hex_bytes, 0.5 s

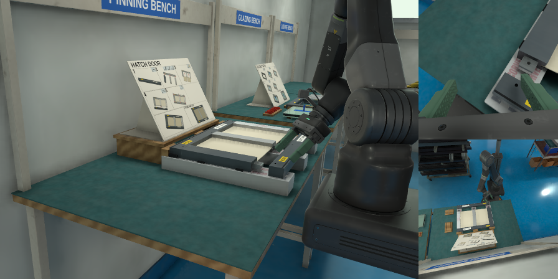R 227 293 920, -67 72 -15, -19 3 98, 90. Base. Camera 1202, 1 28 96, 100 -4 0

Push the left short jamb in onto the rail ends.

4C5C4F57853F7C7AD02EC800800800
